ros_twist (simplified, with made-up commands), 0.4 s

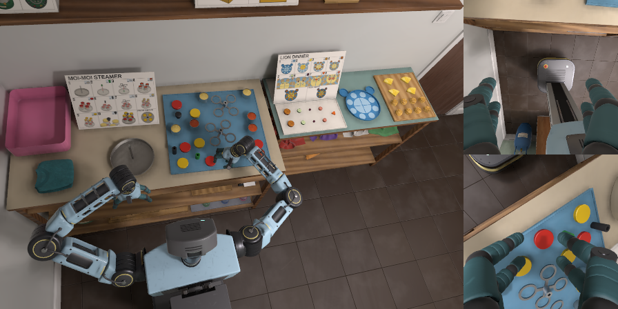R 510 -247 140, 13 36 -92, 49 79 38, 43, tips 19 -29 131, 19 30 131, -19 30 131, -19 -30 131. L 328 179 348, 0 0 -100, 0 -100 0, 112, tips 19 66 131, 19 -66 131, -19 -66 131, -19 66 131. Base. Camera -106 61 1607, 39 -22 -89, -24 -96 14

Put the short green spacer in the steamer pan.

right_twist: {linear: {x: 0.078, y: 0.149, z: -0.012}, angular: {x: -0.67, y: -0.25, z: 0.39}}
right_gripper: {position: 0.043}
right_thumb: {thumb_x: 0.000, thumb_y: 0.000, thumb_z: 0.000}
right_index: {index_x: 0.000, index_y: 0.000, index_z: 0.000}
right_middle: {middle_x: 0.000, middle_y: 0.000, middle_z: 0.000}
right_ring: {ring_x: 0.000, ring_y: 0.000, ring_z: 0.000}
left_twist: {linear: {x: 0.000, y: 0.002, z: 0.000}, angular: {x: 0.00, y: 0.00, z: 0.00}}
left_gripper: {position: 0.112}
left_thumb: {thumb_x: 0.000, thumb_y: 0.000, thumb_z: 0.000}
left_index: {index_x: 0.000, index_y: 0.000, index_z: 0.000}
left_middle: {middle_x: 0.000, middle_y: 0.000, middle_z: 0.000}
left_ring: {ring_x: 0.000, ring_y: 0.000, ring_z: 0.000}
cmd_vel: {linear: {x: 0.000, y: 0.000}, angular: {z: 0.000}}
